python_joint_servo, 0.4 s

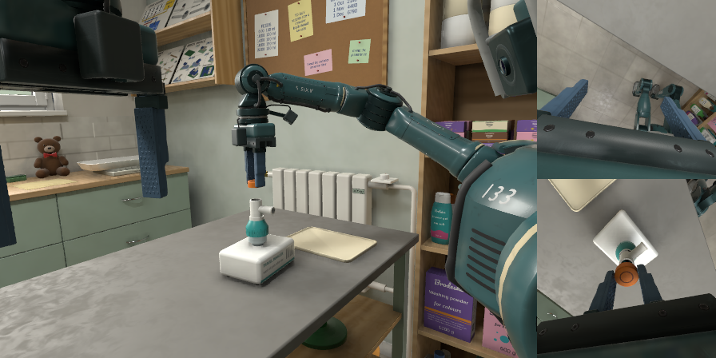R joints 123 19 -106 63 -61 100 -11, 535 -130 206, 0 1 -100, -80 61 0, 33. L joints -17 135 36 82 132 -105 19, 408 363 284, 0 0 -100, 0 -100 0, 110. Torso joints 256. Base. Camera 197 522 334, 42 -89 -17, -91 -42 -4
right.servo_j([2.144, 0.339, -1.846, 1.094, -1.058, 1.751, -0.192])
right.gripper.move(0.033)
left.servo_j([-0.299, 2.350, 0.633, 1.431, 2.296, -1.830, 0.329])
left.gripper.move(0.110)
torso.move(0.256)
base.move(0.000, 0.000, 0.000)

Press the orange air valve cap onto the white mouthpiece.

right.servo_j([2.134, 0.343, -1.847, 1.108, -1.064, 1.736, -0.185])
right.gripper.move(0.000)
